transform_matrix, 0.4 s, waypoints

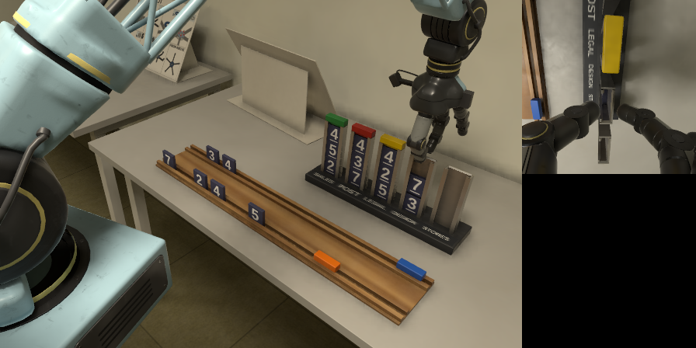R 761 -354 197, 8 -3 -100, 95 -31 8, 20, tips 0 -23 175, 30 109 169, 0 20 177, -30 111 167. Camera -118 -383 678, 74 36 -56, 43 -90 0
matrix: 0.309 0.948 0.076 0.761 0.951 -0.307 -0.027 -0.354 -0.003 0.081 -0.997 0.197; gripper: 0.020; thumb: 0.000 -0.023 0.175; index: 0.030 0.109 0.169; middle: 0.000 0.020 0.177; ring: -0.030 0.111 0.167

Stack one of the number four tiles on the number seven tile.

matrix: 0.309 0.948 0.076 0.762 0.951 -0.307 -0.027 -0.354 -0.003 0.081 -0.997 0.201; gripper: 0.022; thumb: 0.000 -0.024 0.175; index: 0.030 0.124 0.158; middle: 0.000 0.021 0.177; ring: -0.030 0.124 0.158
